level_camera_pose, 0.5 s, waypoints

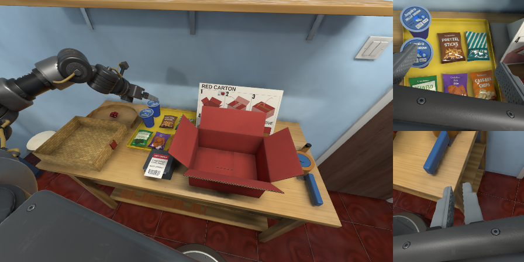R 603 510 99, -23 62 75, 96 0 29, 14. L -238 383 593, 35 71 61, 89 -5 -46, 110. Base. Head 20 46. Camera 652, 0 72 70, 100 0 0
R651627275477562575596500529014 L440596398535571561589495454110 B500500500 E500500

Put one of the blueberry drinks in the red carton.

R650627275478562575596500528014 L426621410514574565598500480110 B500500501 E499499
